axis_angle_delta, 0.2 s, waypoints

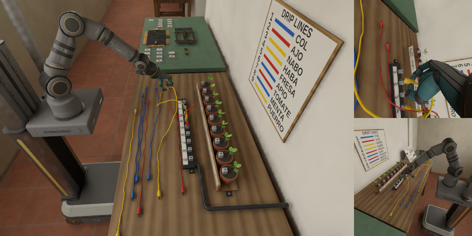R 550 131 957, 20 -31 -93, 84 54 0, 3, tips 13 27 90, 17 47 91, 5 38 52. Base. Camera 547 -758 1613, 4 71 -70, 100 -6 0

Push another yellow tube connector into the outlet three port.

position: 2.6 -2.5 -0.1; rotation: -0.83 -0.55 0.08 12.4; gripper: 0.0; thumb: 0.1 1.2 -0.6; index: 0.1 -1.0 -0.6; middle: 0.0 0.0 0.0
base: 0.0 0.0 0.0
